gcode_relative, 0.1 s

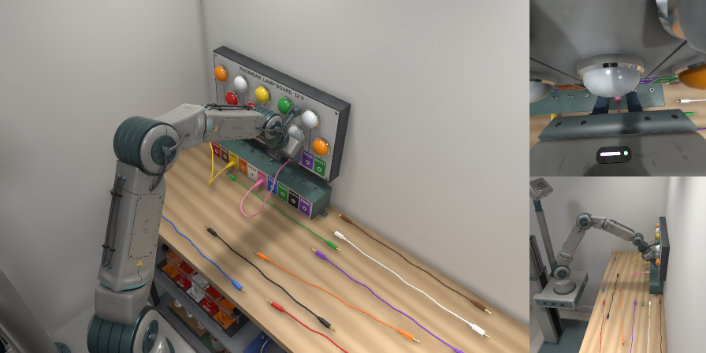R 707 106 166, 57 0 -82, 1 -100 0, 27. Base. Camera -47 -486 960, 54 50 -68, 69 -72 1

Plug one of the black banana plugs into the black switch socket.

G91 G1 X-10.9 Y-6.1 Z8.6 A0.0 B0.0 C-0.5 S27.3
